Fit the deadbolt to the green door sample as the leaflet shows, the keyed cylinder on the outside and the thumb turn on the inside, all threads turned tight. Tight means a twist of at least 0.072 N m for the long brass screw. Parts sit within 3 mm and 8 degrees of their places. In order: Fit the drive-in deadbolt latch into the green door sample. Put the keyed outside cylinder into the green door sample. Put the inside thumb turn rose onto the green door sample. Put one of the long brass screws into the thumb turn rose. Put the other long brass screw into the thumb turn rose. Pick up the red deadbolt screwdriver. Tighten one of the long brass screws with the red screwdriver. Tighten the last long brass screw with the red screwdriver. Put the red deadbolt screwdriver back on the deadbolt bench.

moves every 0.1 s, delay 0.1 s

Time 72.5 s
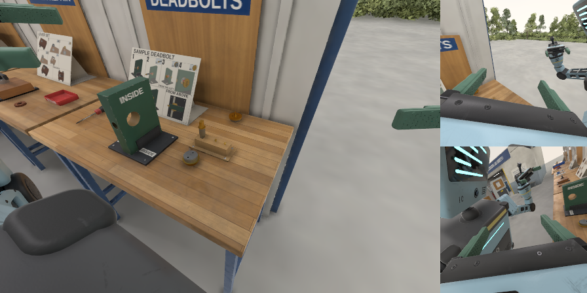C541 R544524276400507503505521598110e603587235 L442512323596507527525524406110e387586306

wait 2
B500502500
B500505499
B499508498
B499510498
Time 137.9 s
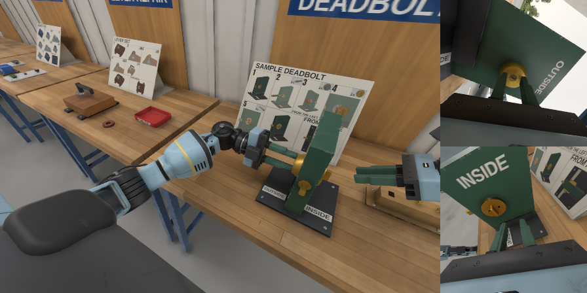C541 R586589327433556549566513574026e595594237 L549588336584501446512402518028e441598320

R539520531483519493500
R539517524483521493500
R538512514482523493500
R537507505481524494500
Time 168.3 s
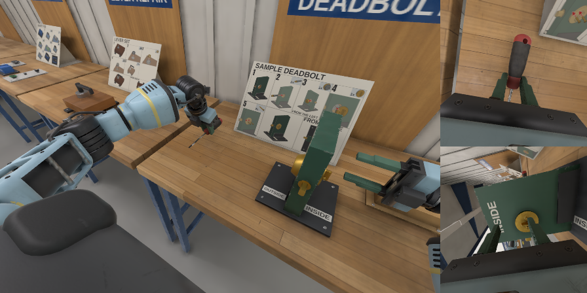C541 R576578325417504555506600502058e585606233 L488607403523593530580500440026e421566333

R501464495501500485500 L521460479504526494500
R505460492501500483500 L526459472506529493500
R505461492501500483500e519473510 L530461468507529492500
R500462496502499483500 L532463466509529491500
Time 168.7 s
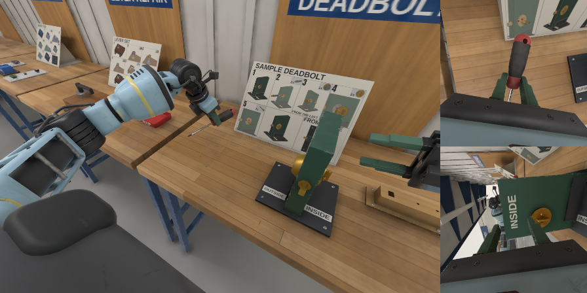C541 R577562323420523556530595503058e593596237 L499590392542587524549500413026e417563333

R493462500502498484500 L532464465510529490500
R485463506501498485500 L531465464510528489500
R478464511501498486500 L531464463511527488500
R470467516502497488500 L530465464512526488500
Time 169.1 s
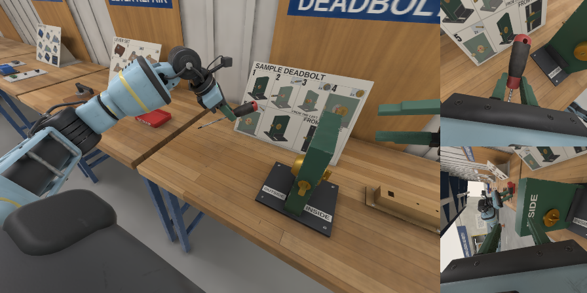C541 R571546325426540554551586506058e597581245 L513574376563576515510511401026e416563332

R464469520502497489500e487465528 L530465464513525487500
R462476522501497489500e482467526 L529465466512522487500
R462483522501497490500e481470523 L528465466512520487500
R468491519501498492500 L524467471510516489500
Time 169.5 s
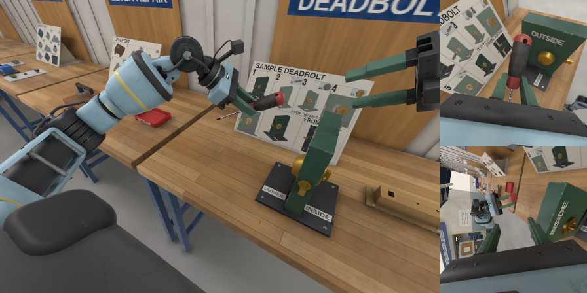C541 R555535334431551551564576511058e591566256 L525559360580561503480531407026e419563333

R476499515501498494500 L519475476508512492500
R484502511501498495500 L514480483506508494500
R490504507 L509487488504505496500
R494503504500500499500 L505492494
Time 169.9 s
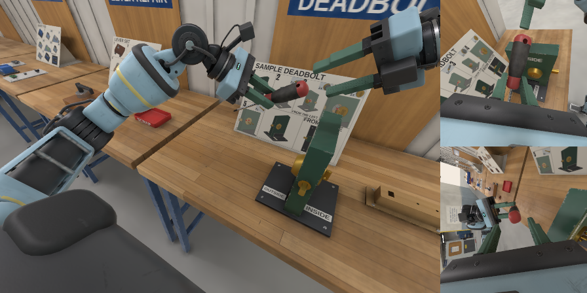C541 R547535339433555550569572513058e587562259 L532550352585553497471542414026e423563334

R498501501 L502497498
L500500500500500499500
hold
hold
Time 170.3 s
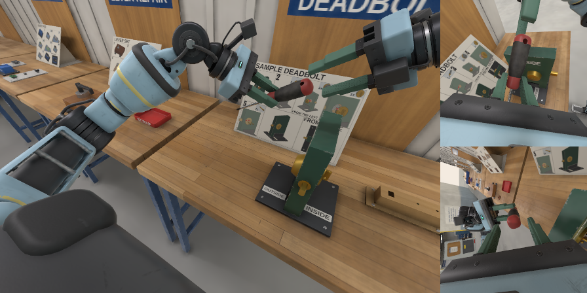C541 R547535339433555550569571513058e586562259 L532549352585552497471543415026e423563334

hold
R496504501501500500500
R491509504502500501500
R486512507
R485512510501500500500
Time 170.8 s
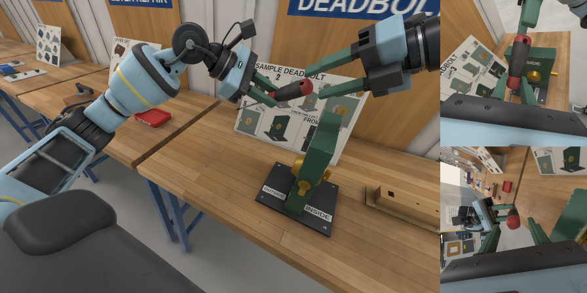C541 R545537340433554551569572514058e586564259 L532549352585552497471543414026e423563334

R484513512
R484513512
R487510509
R490508507
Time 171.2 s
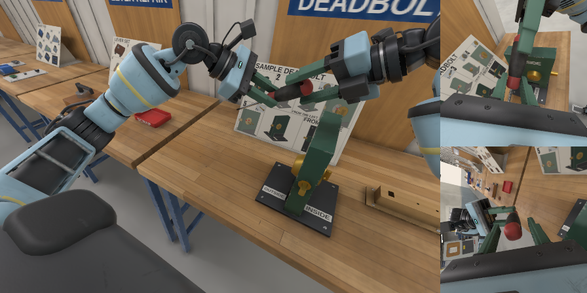C541 R538543345433554551568571514058e581567261 L532550352585552497471543414026e423563334

R495504504
hold
hold
R500500499500500500460
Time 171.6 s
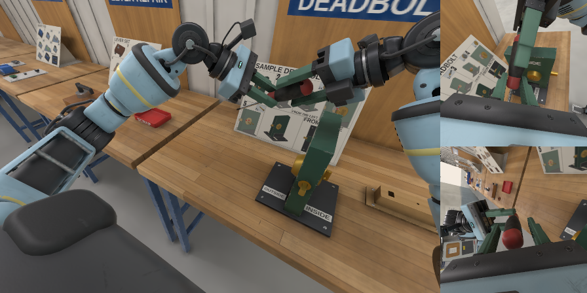C541 R536545347433554551568571514058e580567261 L532549352585552497471543414026e423563334

R500500500500500500460
R500500500500500500460
R500500500500500500463
hold
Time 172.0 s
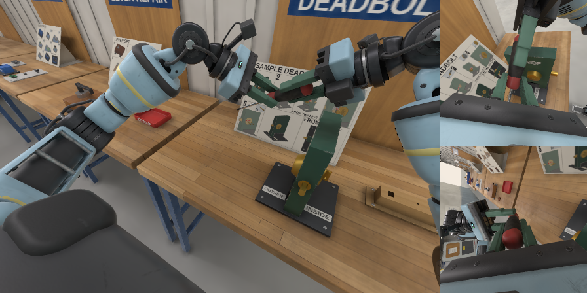C541 R536545347433554551569571514029e580567261 L532550352585552497471543414026e423563334

hold
hold
hold
L500500500500500500524
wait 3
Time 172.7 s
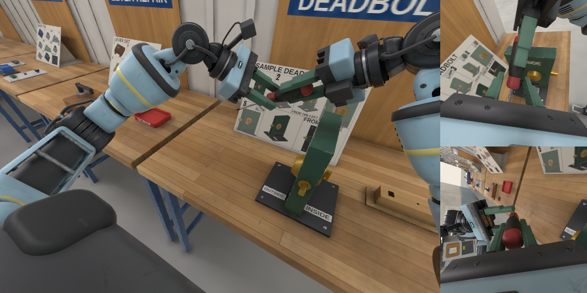C541 R536545347433554551569571514029e580567261 L532550352585552497471543414048e423563334

hold
hold
L494496500
L487492500
L482488501
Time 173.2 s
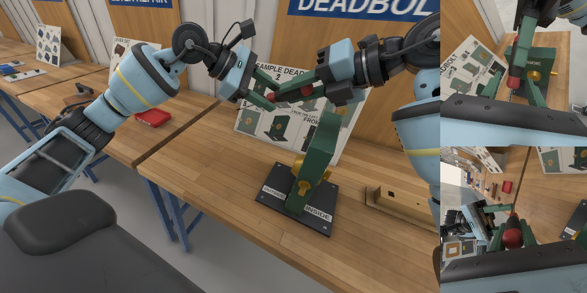C541 R536545347433554551569571514029e580567261 L531549352585552497471543414050e422563334

R501500499 L479487501
R506503496503498499500 L479487500497500500500
R513506491507497498500 L481489500493499499465
R524506485512496497500e514524485 L486493500488497499500
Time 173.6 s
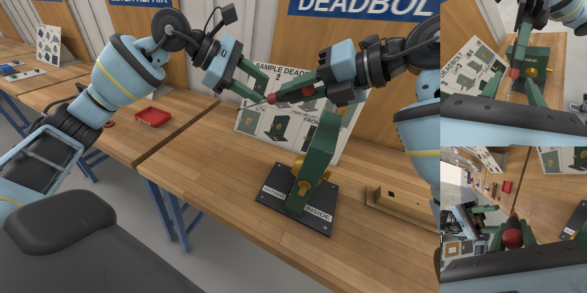C541 R537545346433554551569570516029e581568261 L523544352586552497471542414050e417561333

R534504479518495495500 L490496499483496498500
R542501474524496493500 L492501499479496498500
R546497471528497492500 L494505499477496498500e493504497
R548494470530498491500 L497508499476496499500
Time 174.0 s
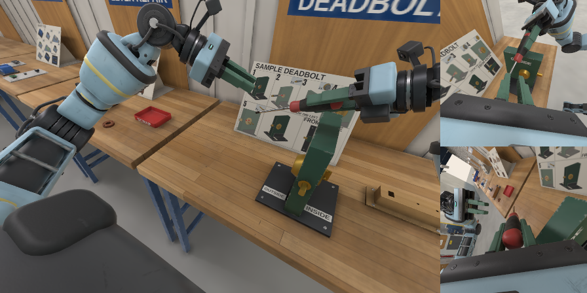C541 R550547337434544561573557537029e590580251 L517542352587548489477520405015e413562331

R550494469532499489500e520531461 L499512498474496500500
R549496469532499487500e515529461 L502516497472496500500
R549499469531499485500e511527462 L504520497471496500500
R549505468531498483500e508525462 L506524497470497501500
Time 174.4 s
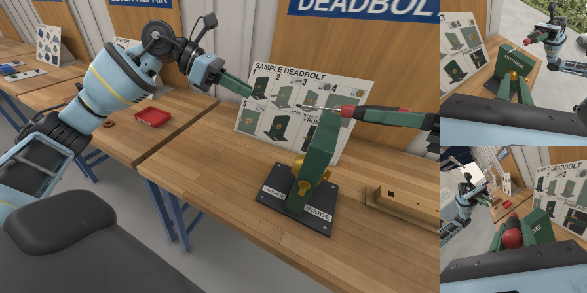C541 R574545322439521576579515559029e600596230 L517548351589539476484477404015e411567330

R546512469529496482500e503523465 L509527496470498502500
R543523470527494481500e500521468 L511533495469498503500
R538532472525492481500e497518473 L514536494468498503500
R532541475523490481500e496515479 L516539494468499503500
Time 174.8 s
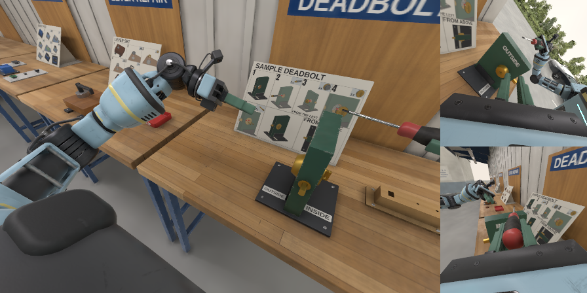C541 R591550310438507578575473561029e601603219 L520559349589529464488441420015e413573329

R526547479520488482500e496510486 L517538492469500503500
R519553483518486483500e496507492 L519540491470500504500
R511554486517485485500e497503498 L521538490471501505500
R502550492517486487500e496502503 L523535488472503505500
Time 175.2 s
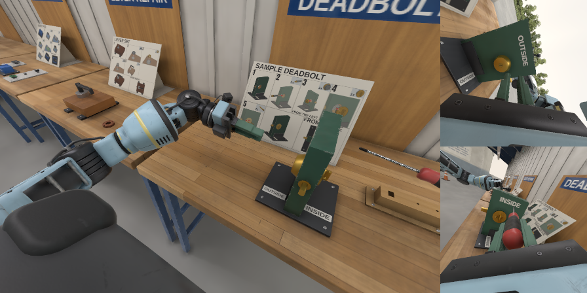C541 R604573299425502566548434557029e599608212 L529578345588513454493408461015e421586326

R495542498517488488500e494502508 L524528486474504505500
R490527503515492491500 L521518487480503505500
R489512505512496494500 L516507490486502504500
R492504504507498497500 L509502495493501502500
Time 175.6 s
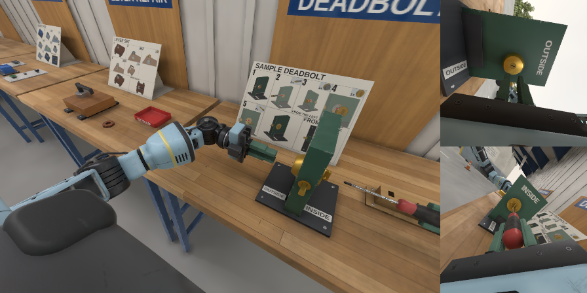C541 R602588299416500555529416545029e596609215 L539588340585502447500400496015e430591324

hold
L500500500
R500499500
hold
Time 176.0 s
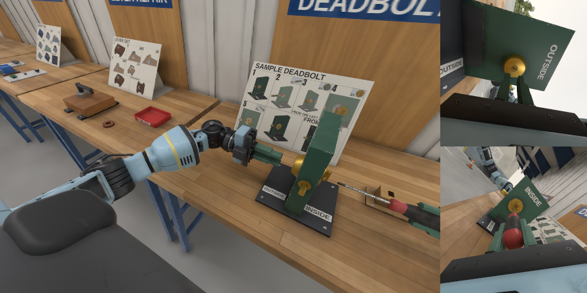C541 R600589299416500554527413542029e596609215 L540588339584501446501400500015e431592324

hold
hold
R498500501 L504500498
R496500501 L508500495
R495501502500499500500 L512499492500501499500
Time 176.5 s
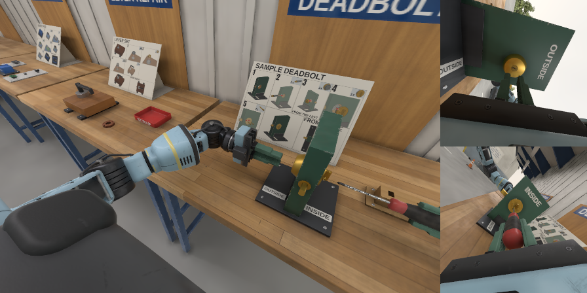C541 R600589300416500554527413542029e595610215 L541588338584501446501400499015e432592324

R495501503 L514499491
R495500504500499500500 L513500492
R495500503 L509500494
R495500503 L506500496
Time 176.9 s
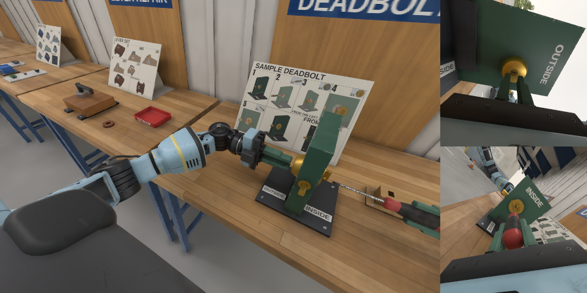C541 R598589301415500553526413543029e594610216 L547588335584500445500400499015e435593324

R495500502 L505500496
R497499502 L505500496
R499500501 L506500496
R500500500
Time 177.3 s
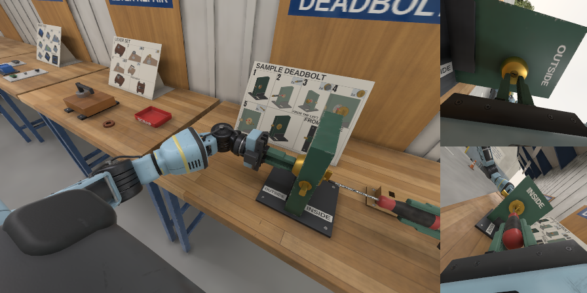C541 R596589302415500553526413543029e594610216 L548588334584500446500400499015e436593324

hold
R501500500
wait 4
R503500499
hold
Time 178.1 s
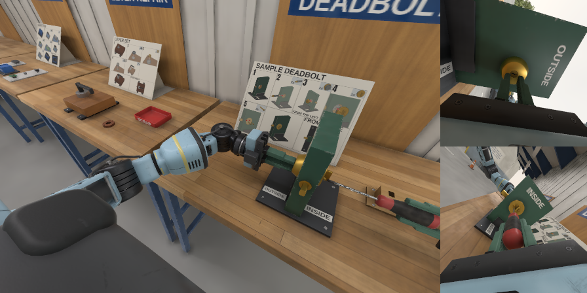C541 R596589302415500553526413543029e594610216 L548588334584500446500400499015e436593324

hold
hold
R500501501
R498501502
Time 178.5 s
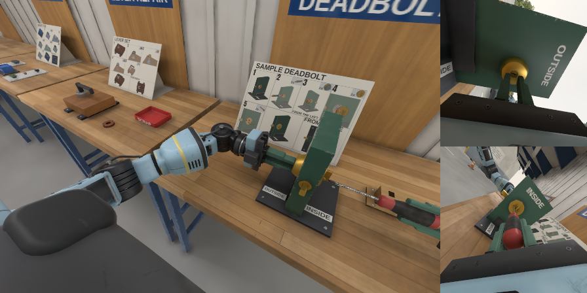C541 R596589302415500553526413543029e594610216 L548588334584500446500400499015e436593324

R496501503
R496501503497500502500
R497500502479500513500
R497500502460500525500
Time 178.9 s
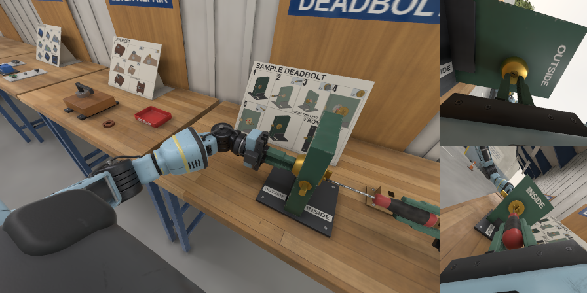C541 R595589303415500553529417547029e594610217 L548588335584501446500400499015e436593324

R497500502451500531500e502500496
R497500502449500532500
R498500502449500532500
R498500503450501532500
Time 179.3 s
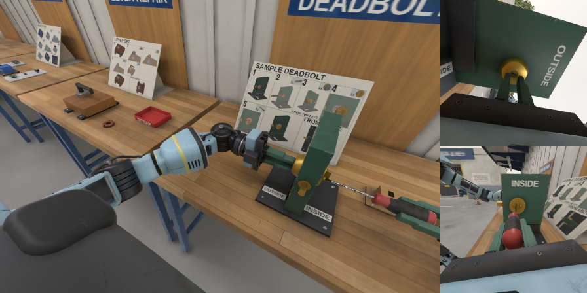C541 R594589303415499553552486584029e595610215 L548588335584501446500400499015e436593324

R498500503449501532500e503500494
R498500503449501532500
R498500503449501532500
R498500503449501532500
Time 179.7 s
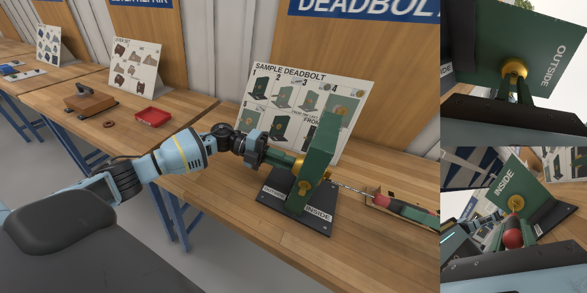C541 R594589303415499553538568562029e598609212 L548588335584501446500400499015e436593324

R498500503449502532500 L506500495
R498500503449502531500e506498492
R498500503449501531500
R498500503449501531500
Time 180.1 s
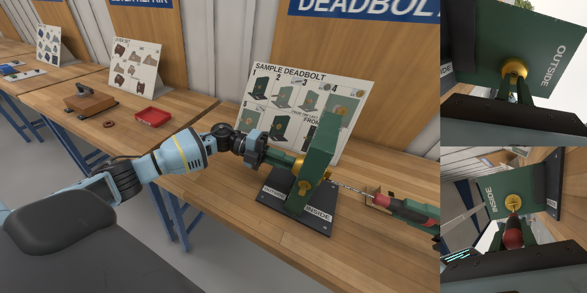C541 R594589303416499554490598485029e603606208 L548588335584501446500400499015e436593324

R499500503449501531500
R499501503449502531500
R499501503449502531500
R499501503449502531500e508493495
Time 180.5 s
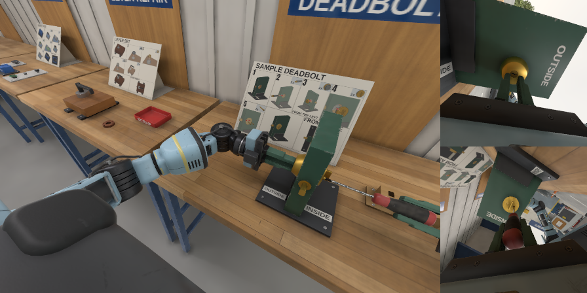C541 R594589303416500554456557431029e607603205 L548588335584501446500400499015e436593324

R500501503449501532500
R499501503449501531500
R499501502449502531500
R499501502452502529500
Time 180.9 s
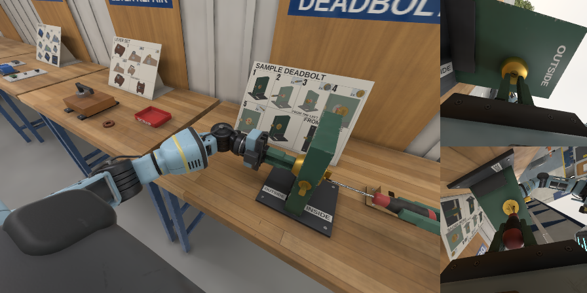C541 R594589303415501553449472419029e611599204 L548588335584501446500400499015e436593324

R500501502470501518500
R500501503489501506500
hold
R499501502499502500500
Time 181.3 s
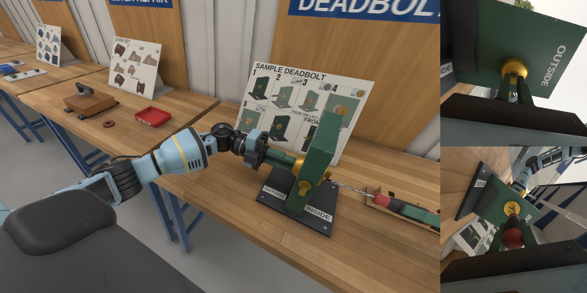C541 R594589303415501553459435436029e614596202 L548588335584501446500400499015e436593324

hold
hold
R504501500501501499500
R508501497503501498500
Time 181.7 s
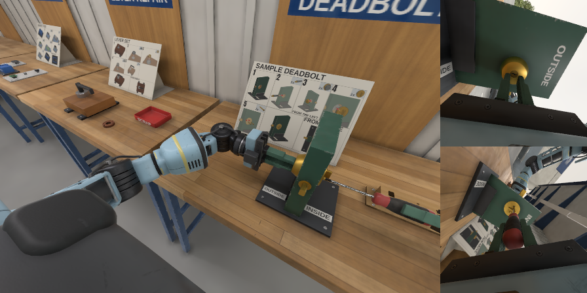C541 R594589303415501553459435436029e614596202 L548588335584501446500400499015e436593324

R508501497503502498500
R504501497505501497500
R501500498520500488500
R500499499537499478500e491511505
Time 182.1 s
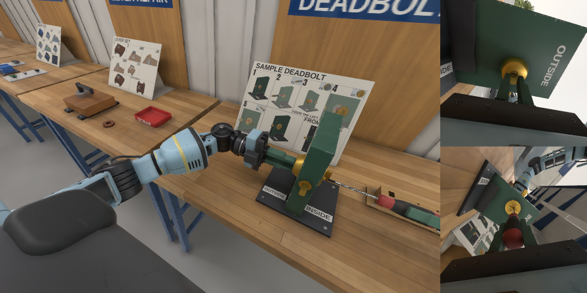C541 R596589302416502554452450428029e613596201 L548588334584500446500400499015e436593324

R500500500546499472500
R501500500549500470500
R502499499550501470500
R501500499551500469500
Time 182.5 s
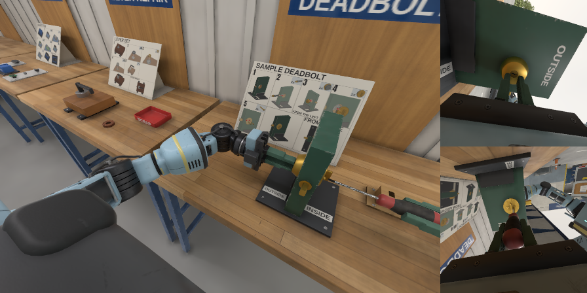C541 R596588302416501555447521418029e610600203 L548588334584500446500400499015e436593324

R500501499550500469500e487511507
R501500500551501469500
R501500500550501470500
R501500499550500469500
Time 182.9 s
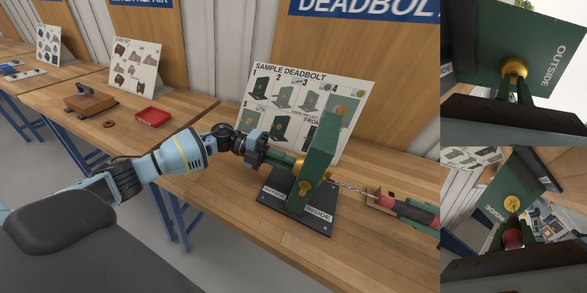C541 R596589302417499555474589462029e605605205 L548588334584500446500400499015e436593324

R501500499551500468500
R501501499550500469500e489508509
R500501499550500470500
R500501500551500470500
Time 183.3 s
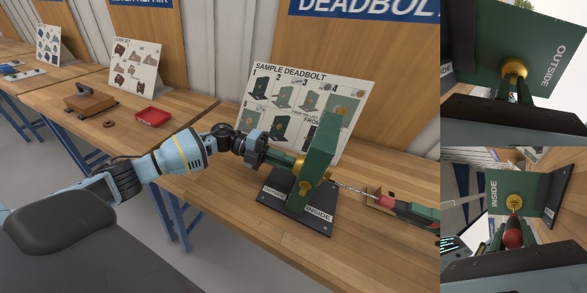C541 R596589302416499554521592535029e601607209 L548588334584500446500400499015e436593324

R501500500551501469500
R501500499550501469500
R501500499550500469500e492502509
R501500500551500469500
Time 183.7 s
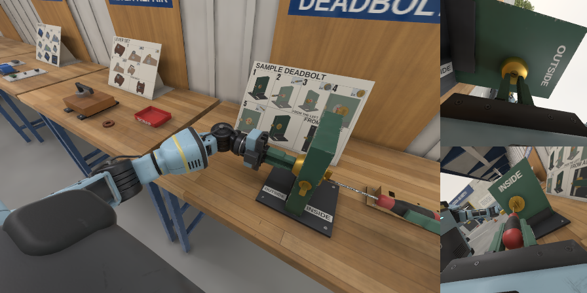C541 R596589302415498553552515584029e597609213 L548588334584501446500400499015e436593324

R501500500550500469500
R501500499551500469500
R502500499551500469500e493501508
R501501500548501471500
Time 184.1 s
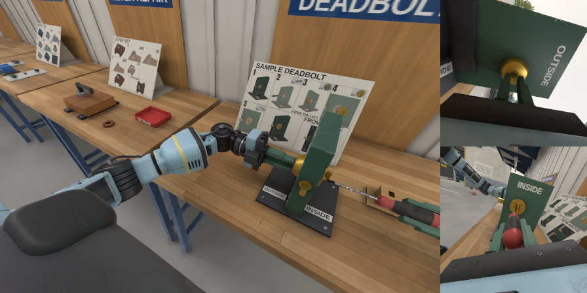C541 R596589302415499552543441569029e595610215 L548588334584500446500400499015e436593324

R501501500529501482500
hold
hold
hold
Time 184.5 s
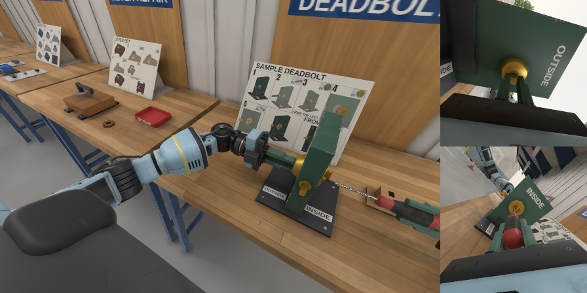C541 R596589302415500553527414543029e593610217 L548588334584500446500400499015e436593324

hold
R499499501
R497499502
R496500502
R496500502497500502500
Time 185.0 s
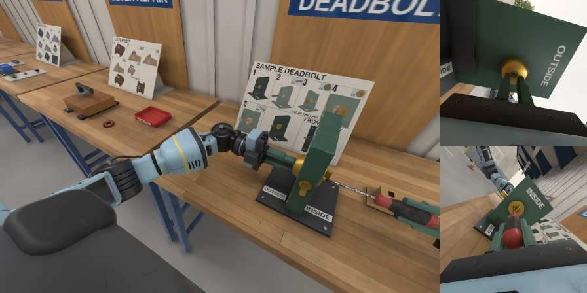C541 R595589303415500553527414543029e593611217 L548588334584500446500400499015e436593324

R497500502480499513500
R497500502461499525500
R497500502452500531500e501501496
R497500502450500532500
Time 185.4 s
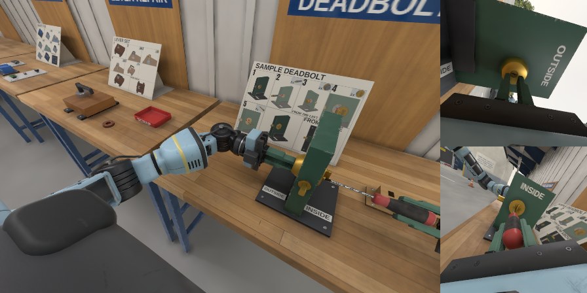C541 R594589303415499553548455575029e594610216 L548588335584501446500400499015e436593324

R497500502450500532500
R497501502449500532500
R497501502450501532500e503501493
R497501502449501532500
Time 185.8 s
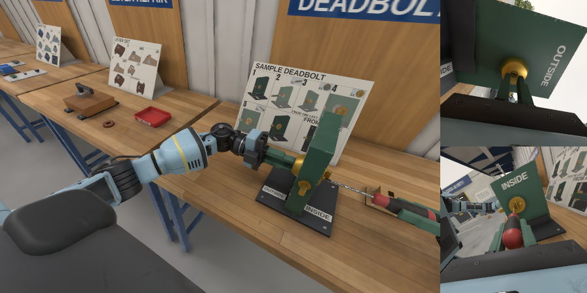C541 R594589303416498554551530581029e596610213 L548588335584501446500400499015e436593324

R497500502449501532500
R497500502449501532500e506498492
R497500502450501531500
R498500503449500532500
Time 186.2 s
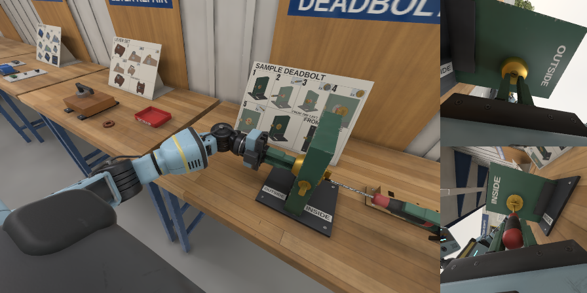C541 R594589303417499555514596523029e600609209 L548588335584501446500400499015e436593324

R498500503448500532500
R498499503449501532500e509494494
R498500503449501531500
R498500503450501531500
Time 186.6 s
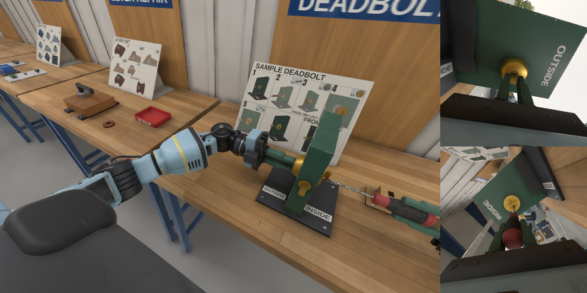C541 R594588303416501555468581451029e604605206 L548588335584501446500400499015e436593324

R498500503449501532500
R498500503449501532500e509492497
R498500503449501531500
R498500503449501532500
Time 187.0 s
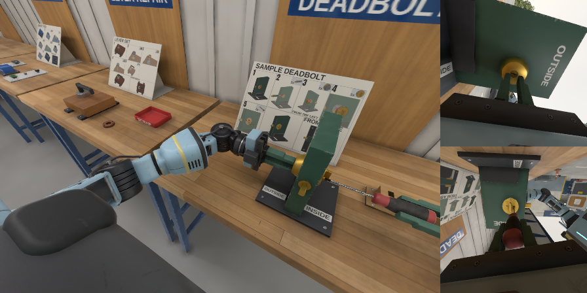C541 R594588303416502554446505416029e609601204 L548588335584501446500400499015e436593324

R498501503449501532500
R499501503453501529500
R503500500470501518500
R506500497489501507500e501499498
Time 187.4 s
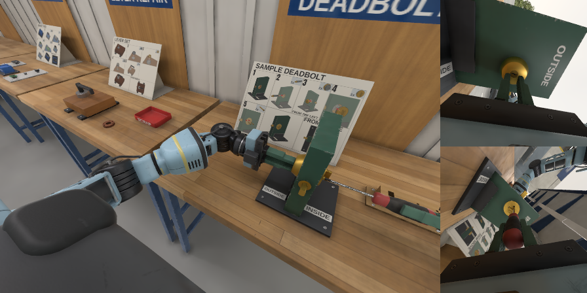C541 R594588303415502553457439433029e612597203 L548588335584501446500400499015e436593324

R507501497e500502498
R505501497503500499500e500502499
R503501498521500488500e496505502
R502501499540500476500
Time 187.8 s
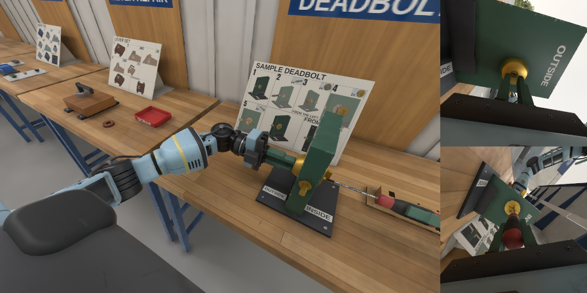C541 R596588302415502553454447429029e612597202 L548588334584501446500400499015e436593324

R501502500549500470500
R501501500551500469500
R501500499550500469500
R501500499550501469500e488512505
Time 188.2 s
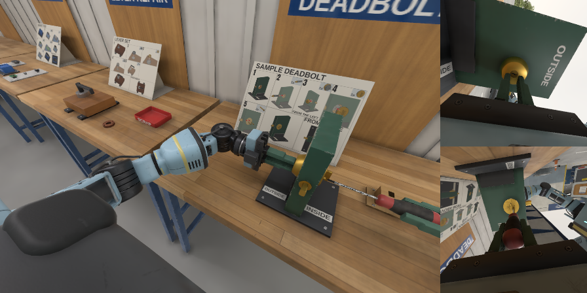C541 R596589302416501554447520418029e609601204 L548588335584500446500400499015e436593324

R501500499550501469500
R500500500550500469500
R500500500550500469500
R501500499550500469500e488509508
